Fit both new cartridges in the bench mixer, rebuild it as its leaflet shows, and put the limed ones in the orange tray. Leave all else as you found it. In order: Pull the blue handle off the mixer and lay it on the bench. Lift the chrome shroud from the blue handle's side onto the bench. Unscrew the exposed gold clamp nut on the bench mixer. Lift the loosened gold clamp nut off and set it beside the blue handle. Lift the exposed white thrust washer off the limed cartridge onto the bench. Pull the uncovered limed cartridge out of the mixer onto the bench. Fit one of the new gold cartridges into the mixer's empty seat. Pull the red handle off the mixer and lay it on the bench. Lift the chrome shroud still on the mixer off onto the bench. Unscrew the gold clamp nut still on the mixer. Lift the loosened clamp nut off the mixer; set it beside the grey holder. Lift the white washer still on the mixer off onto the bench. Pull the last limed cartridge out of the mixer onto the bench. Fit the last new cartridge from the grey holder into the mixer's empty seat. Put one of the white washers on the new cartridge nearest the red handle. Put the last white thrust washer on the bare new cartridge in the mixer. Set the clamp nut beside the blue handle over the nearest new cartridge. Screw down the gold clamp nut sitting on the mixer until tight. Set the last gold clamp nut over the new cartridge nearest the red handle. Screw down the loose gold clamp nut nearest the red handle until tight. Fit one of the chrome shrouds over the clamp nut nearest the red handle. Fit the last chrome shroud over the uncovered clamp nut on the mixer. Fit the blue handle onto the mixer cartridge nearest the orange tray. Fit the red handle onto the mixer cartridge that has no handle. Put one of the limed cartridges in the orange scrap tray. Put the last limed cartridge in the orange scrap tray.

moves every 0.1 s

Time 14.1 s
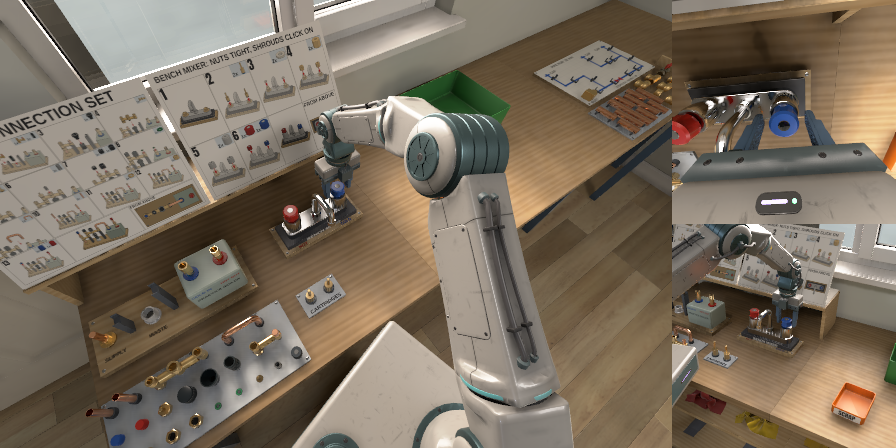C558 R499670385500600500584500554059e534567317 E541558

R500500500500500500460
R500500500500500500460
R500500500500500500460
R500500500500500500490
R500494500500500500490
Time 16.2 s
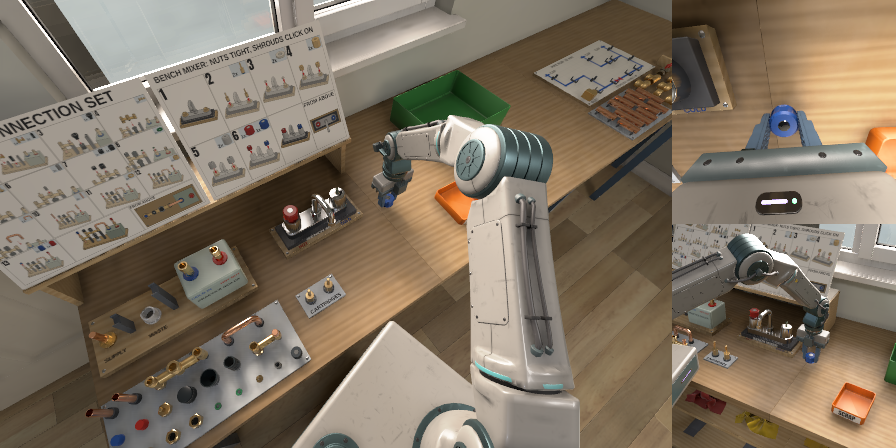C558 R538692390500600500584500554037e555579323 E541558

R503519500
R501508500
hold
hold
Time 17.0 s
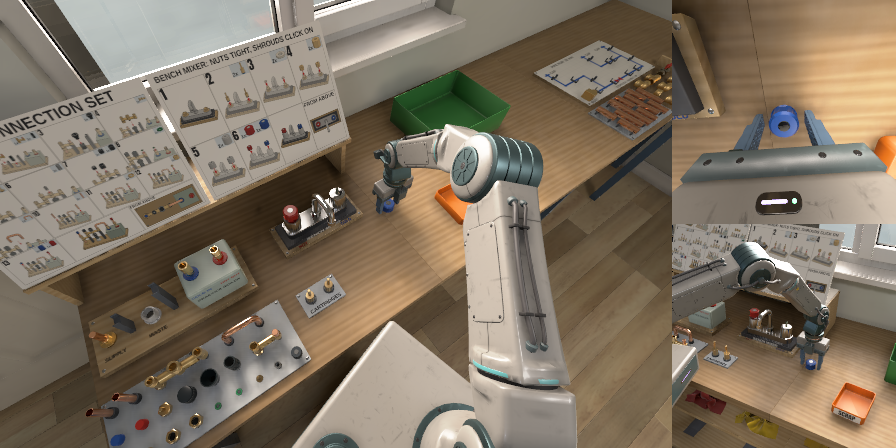C558 R539697390500600500584500554058e555582324 E541558

R498491499
R495477499
R488464499
R479458497
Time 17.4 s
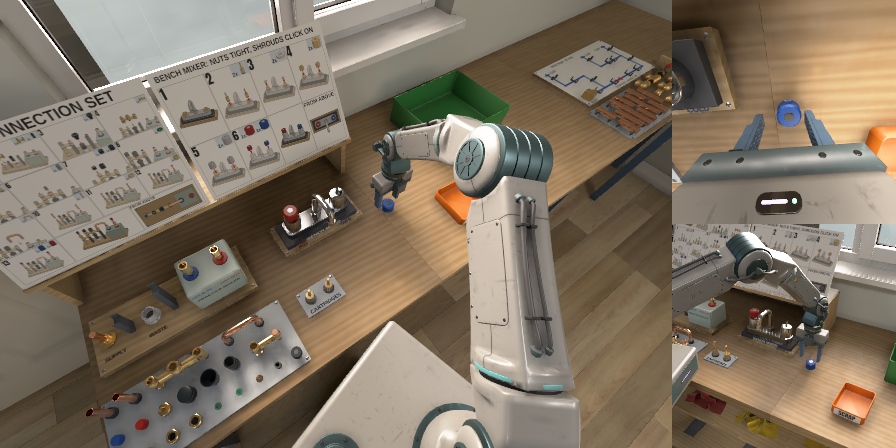C558 R536687390500600500584500554058e554577322 E541558

R471457496500500500508
R467459496
R464463495
R460467495
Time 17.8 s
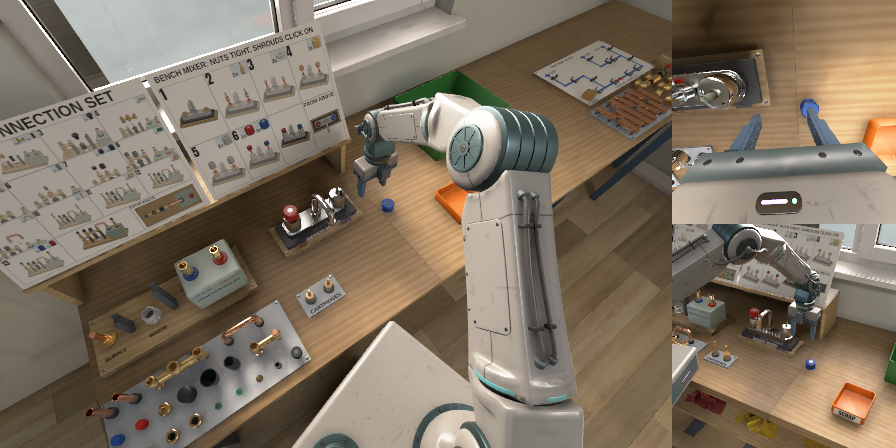C558 R522671388500600500584500554066e547566318 E541558

R456474495
R455483494
R458498494
R466513495
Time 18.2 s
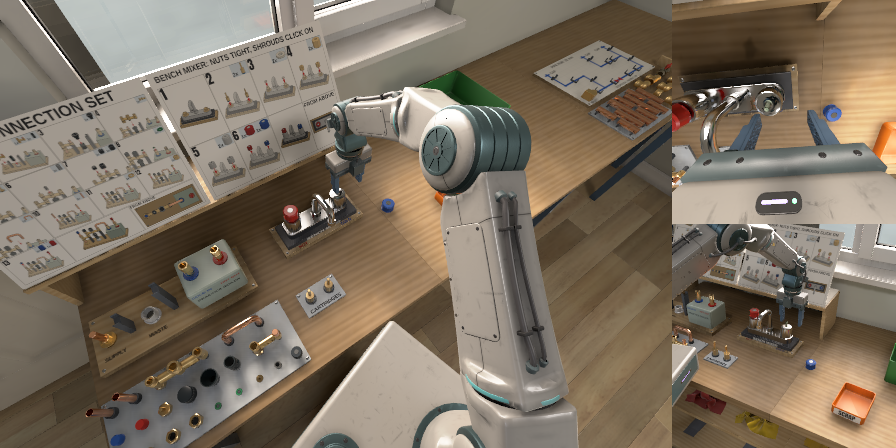C558 R504666386500600500584500554066e538564316 E541558

R476524497
R487527498
R495524499
R499520500
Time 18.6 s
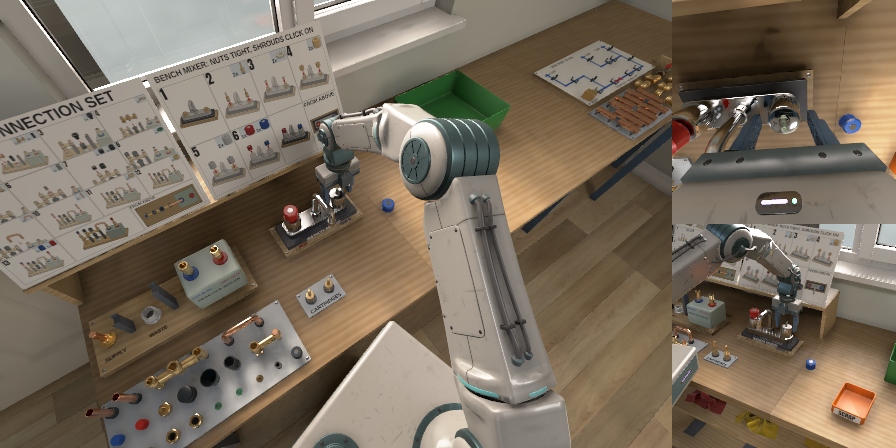C558 R499676385500600500584500554066e533570318 E541558

R500513500
hold
R500501500
hold
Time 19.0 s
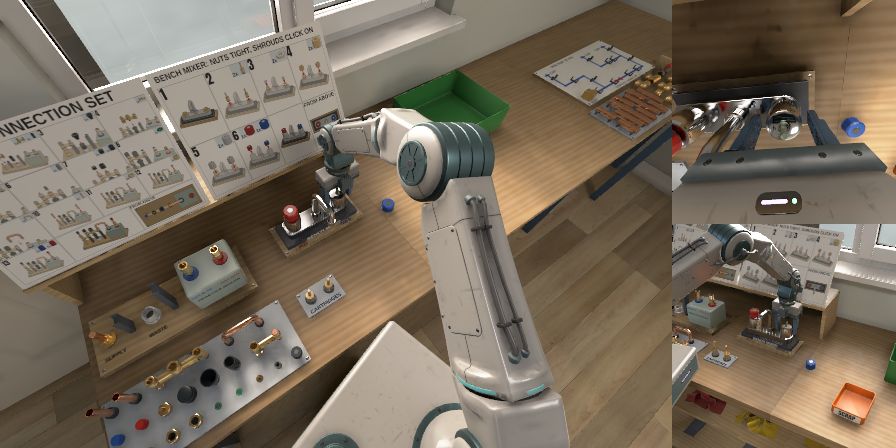C558 R499679385500600500584500554066e532572319 E541558

hold
R500500499500500500460
R500499499500500500460
R500499500500500500460
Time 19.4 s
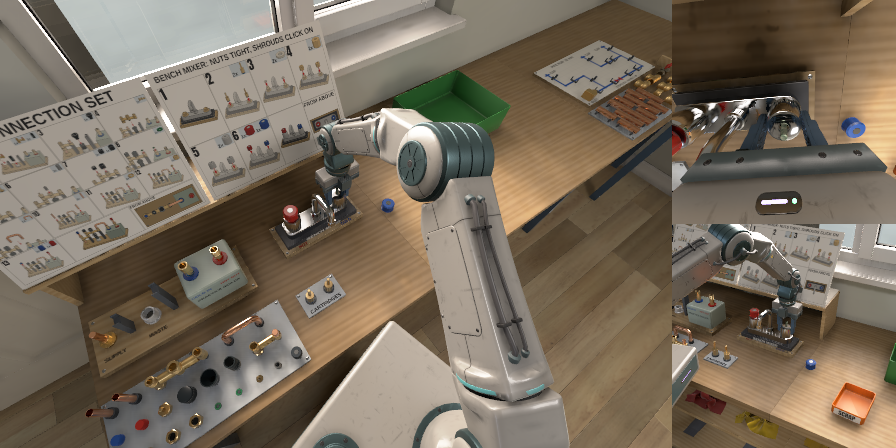C558 R499679385500600500584500554047e532572319 E541558

R500499500500500500490
R500496500500502500490
R500491500500507500490
R500481500500511500500
R500472499499513500500
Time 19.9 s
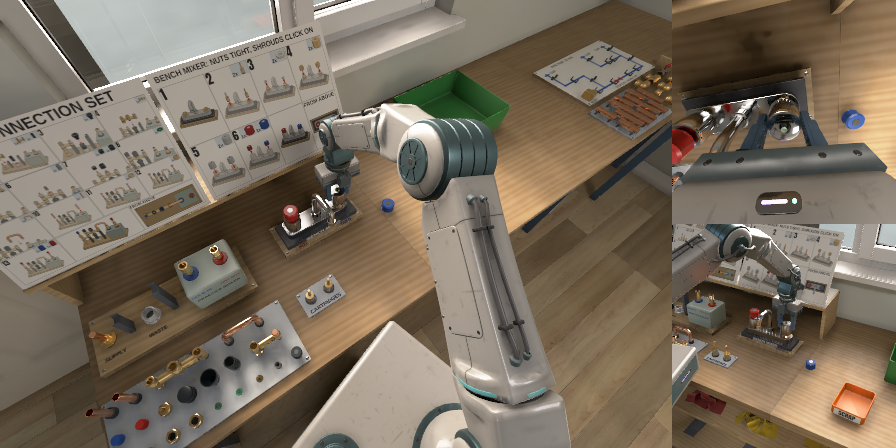C558 R499674385500600500589500545047e532570318 E541558

R500463500499512500500
R501454500500512500500
R503460497500512500500
R507476491500512500500
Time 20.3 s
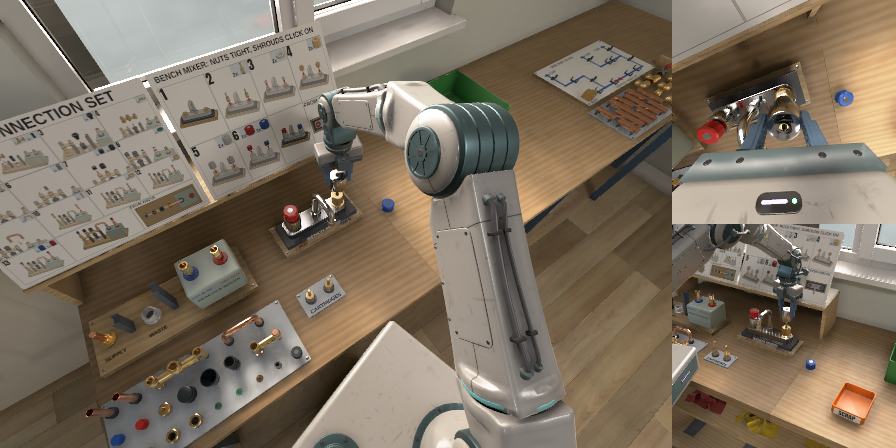C558 R500658384500600500596500529047e532561314 E541558

R512499483500512500500
R518520476500513500500
R521535473499513500500
R520543473499512500500
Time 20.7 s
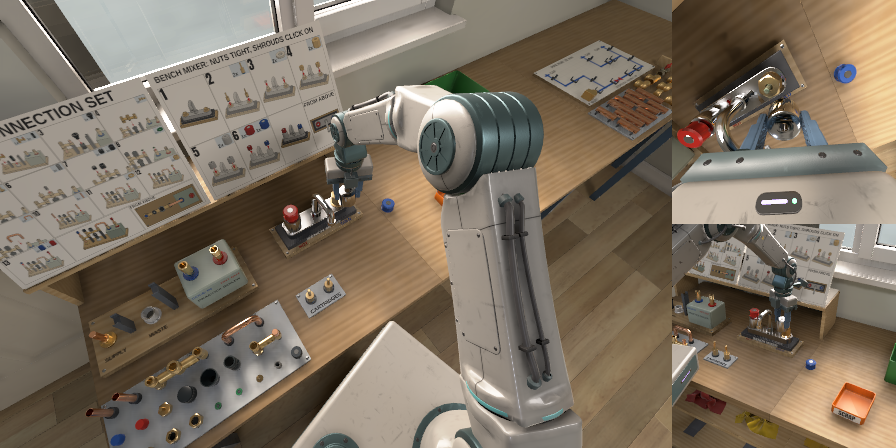C558 R507667375500600500599500511047e534556310 E541558

R518547475500512500500
R516548477500512500500
R513546482500512500500
R510543487500512500500
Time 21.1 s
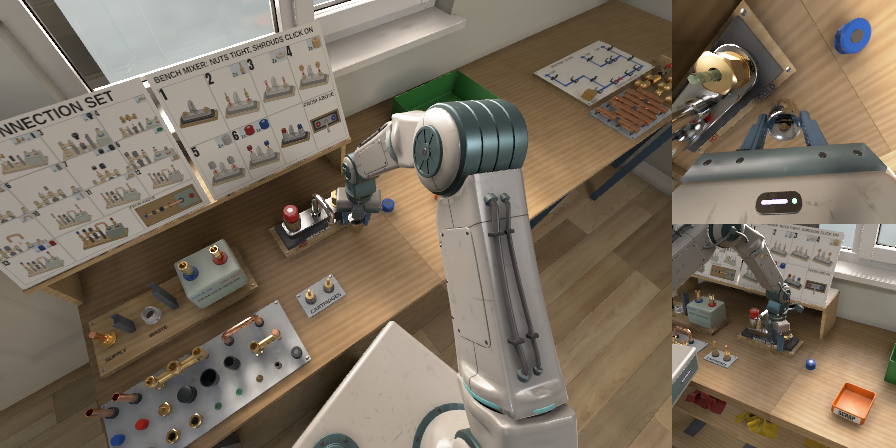C558 R513686366500600499600500494047e534560313 E541558

R506533492500512500500
R503520496500512500500
R501508498500509500500
R500502499500505500500
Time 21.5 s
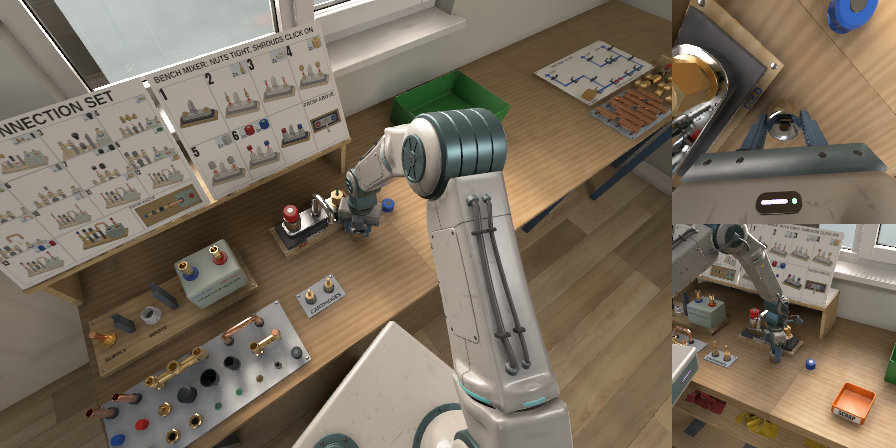C558 R514694364500600499598500479047e532565316 E541558

hold
hold
R500499500500500500520
R500497500501501500500
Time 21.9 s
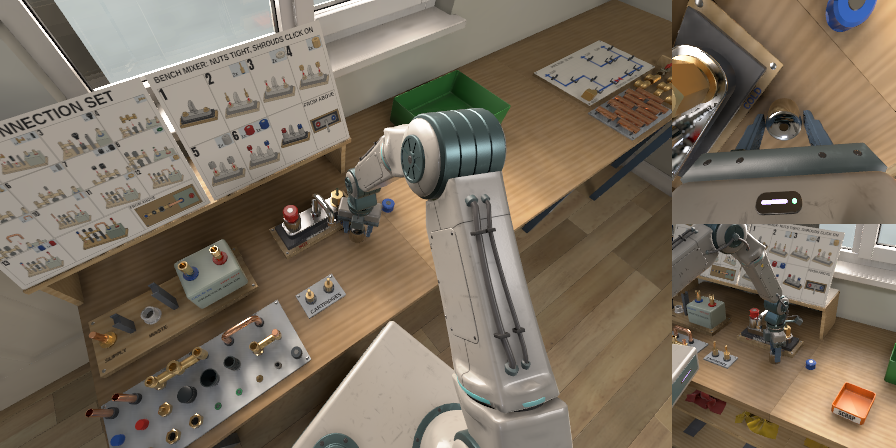C558 R514694364500600500598500479066e532565316 E541558

R500487501501507500500
R499475502500514500500
R497463504500517500500
R495458506500518500486
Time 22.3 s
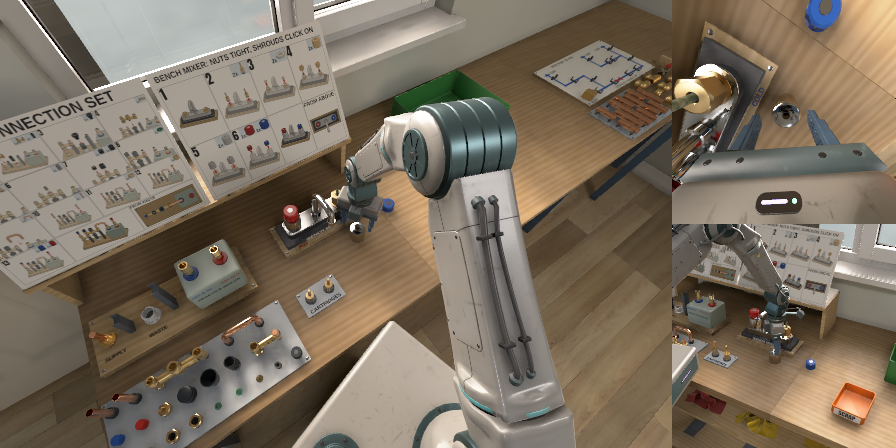C558 R513683365500600500592500461061e530559312 E541558

R492457510500518500500
R490459515500519500500
R486465521499518500500
R482472525499518500500
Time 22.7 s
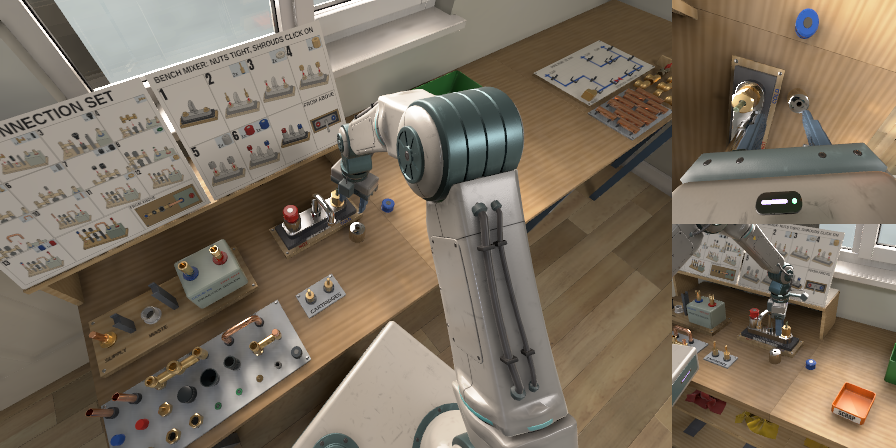C558 R509668371500600500580500441053e527553307 E541558

R479488528500518500500
R479502528500518500500
R483518523500518500500
R488527518500517500500
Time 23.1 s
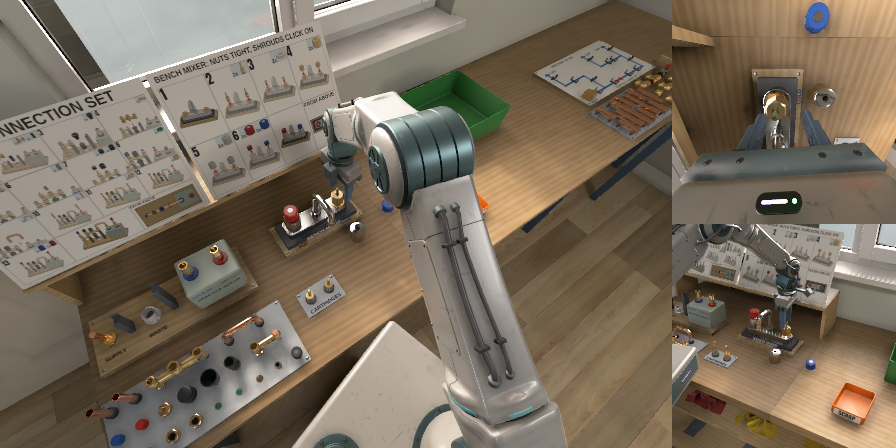C558 R501669383500600499560499420053e521562311 E541558

R493528510501511500500
R497522505
R499516501
R500513500500500501500
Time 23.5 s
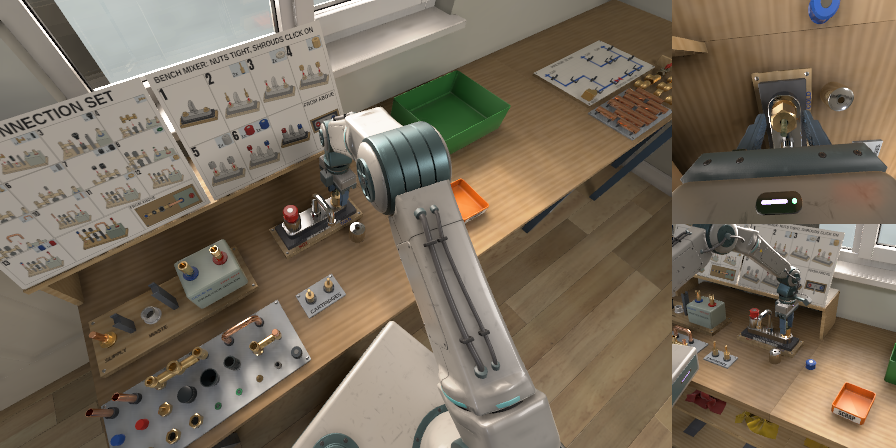C558 R499678385500600500554500416053e518570314 E541558

R500508500
hold
hold
hold
hold
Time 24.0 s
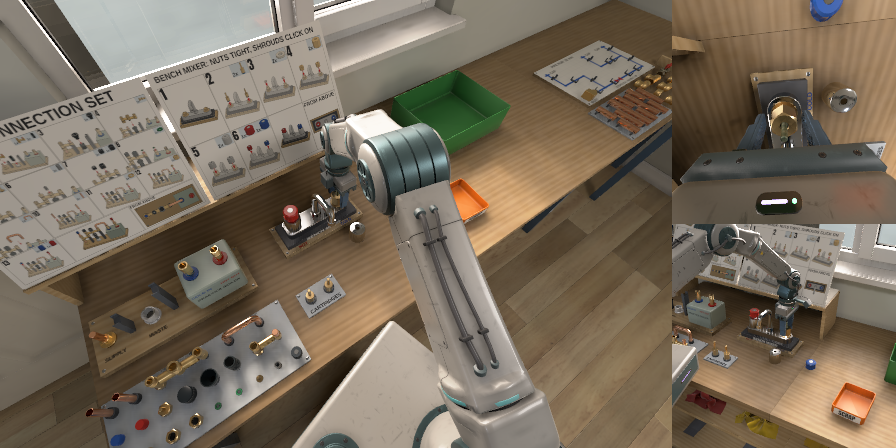C558 R499679385500600500554500416053e518571315 E541558

R500500500500500500460
R500500500500500500460
R500500500500500500465
hold
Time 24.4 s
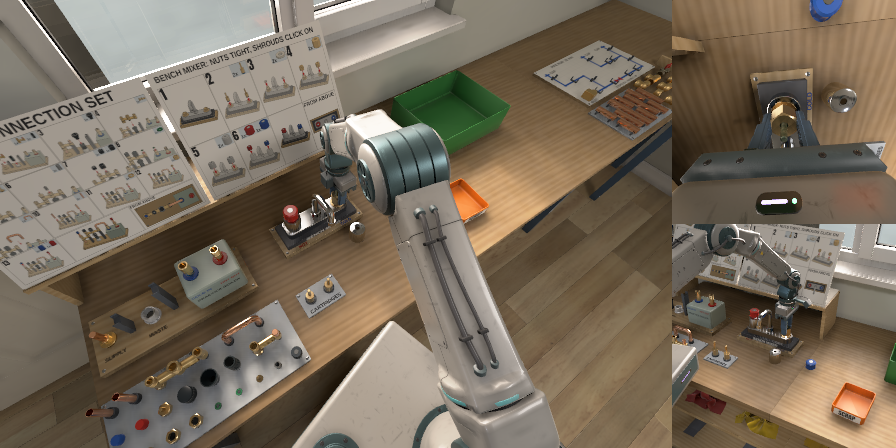C558 R499679385500600500554500416033e518571315 E541558

R500500500500496500500
R500500500500477500500
R500500500500456500500
R500500500501444500500
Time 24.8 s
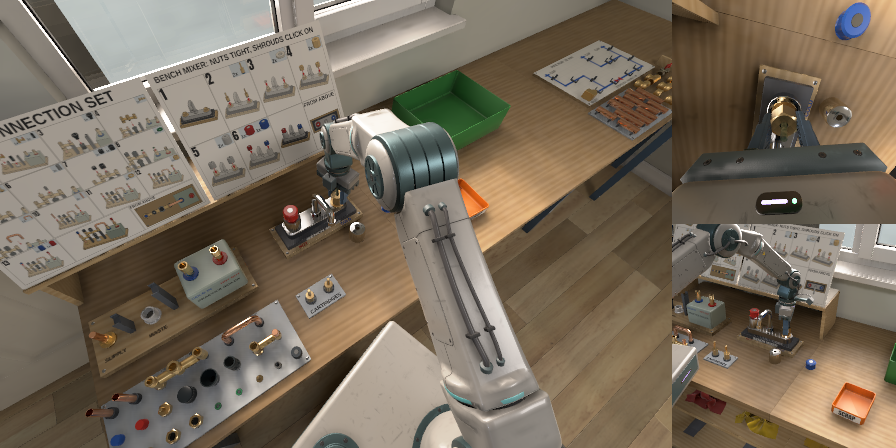C558 R499679385500600500583500444033e521571316 E541558

R500500500501442500500
R500500500501442500500
R500500499501442500500
R500500499500442500500
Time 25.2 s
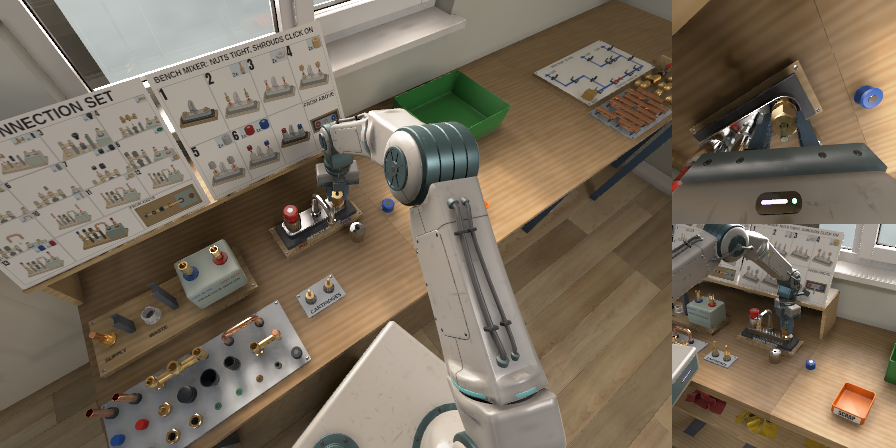C558 R499679385500600500597500523033e528572318 E541558

R500500499500442500500
R500501499500442500500
R500501499500442500500
R500501499500442501500
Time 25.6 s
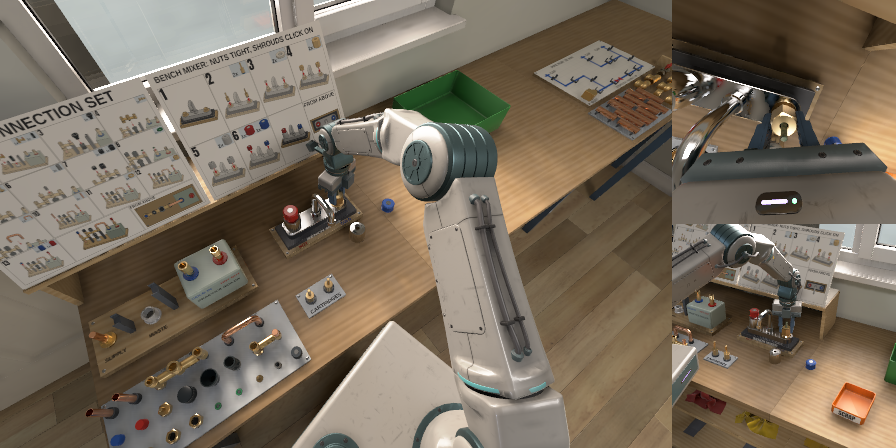C558 R499679385501600500549500587033e534573320 E541558

R500501499500442501500
R500501499500442501500
R500501499500442500500
R500501499500442500500
